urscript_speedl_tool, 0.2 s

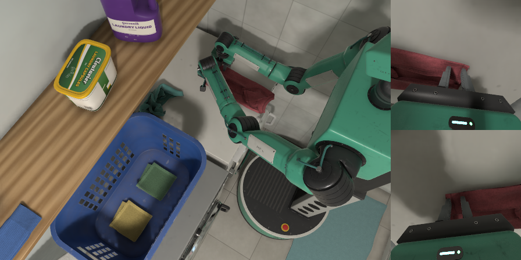R 113 1383 892, 0 100 0, 85 0 -52, 24. L 55 1381 804, 9 98 16, -87 0 50, 25. Base. Camera 1403, -2 93 36, 100 2 0

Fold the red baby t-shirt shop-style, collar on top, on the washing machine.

speedl(in_tool([-0.004, 0.000, 0.012, 0.00, 0.00, 0.00]), a=5) # right
rq_move(192) # right
speedl(in_tool([0.000, -0.003, 0.007, 0.00, 0.00, 0.00]), a=5) # left
rq_move(196) # left
set_base([0.000, 0.000, 0.00])
